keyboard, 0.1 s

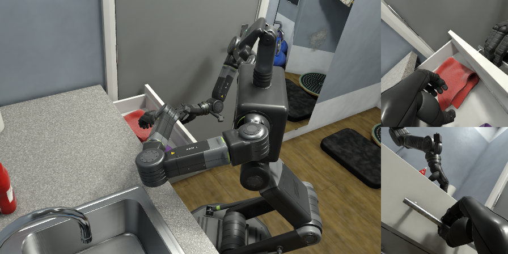R 41 1127 1381, -70 58 -43, -49 -82 -30, 0, tips 15 38 123, 20 46 123, 4 44 121, -12 46 121, -28 53 110. L -62 1074 1262, -8 99 12, 54 14 -83, 44, tips 15 -17 124, 21 -77 125, 4 -77 125, -13 -77 122, -28 -79 109. Base. Camera 1920, 6 64 77, 100 -9 0

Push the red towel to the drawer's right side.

L> a1 f5 w1 q1 ring 0 1 0 little 0 1 0
